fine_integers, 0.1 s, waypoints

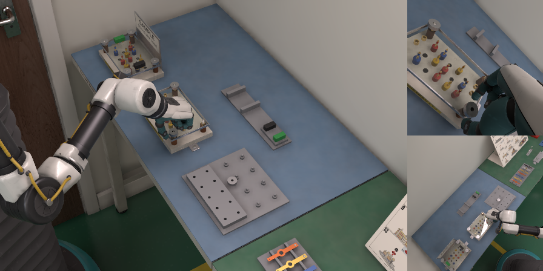R 408 -350 64, 0 0 -100, 96 -28 0, 19, tips 15 23 124, 15 71 126, 6 44 71, -10 41 62, -21 39 57. Base. Camera -387 -980 1145, 56 38 -74, 56 -83 -1
40756,-35018,6450,-25050,-18889,-21,1926,1510,2308,12435,1513,7115,12593,603,4353,7063,-982,4054,6169,-2135,3919,5749,0,0,0

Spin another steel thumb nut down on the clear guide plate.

39813,-34686,6450,-25147,-18779,-21,1975,1502,2331,12435,1462,7127,12594,611,4310,7356,-982,4051,6432,-2104,3936,5931,2,2,2
